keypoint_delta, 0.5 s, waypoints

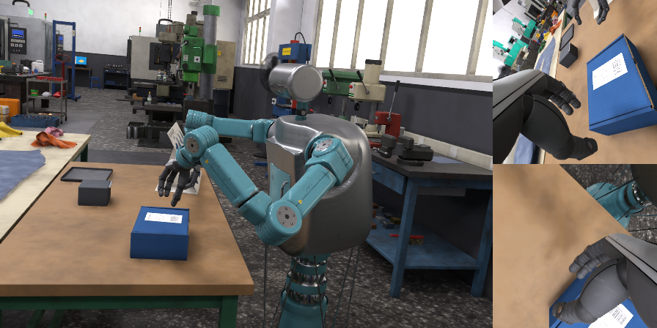R -215 409 1627, -69 72 -9, 71 69 9, 50, tips 15 14 124, 21 79 125, 4 80 125. L -180 372 1267, -22 97 1, 51 12 -85, 50, tips 15 -14 124, 21 -80 126, 4 -79 126. Base. Camera 577, 2 20 98, 100 -9 0

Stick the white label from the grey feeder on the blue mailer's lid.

done
